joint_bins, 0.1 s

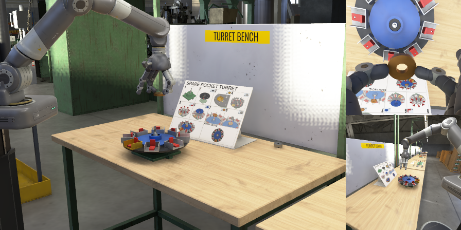R joints -4 40 43 86 -49 79 -119, 557 339 1126, -3 2 -100, -86 52 4, 42, tips 0 -36 159, 30 100 174, 0 29 160, -30 95 176. Torso joints 862. Base. Camera 964 -1429 1450, -19 95 -23, 98 19 -3

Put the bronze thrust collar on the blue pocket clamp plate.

128 128 128 128 128 128 128 46 128 128 128 128 128 128 128 128 128 128 128 128 128 115 128 120
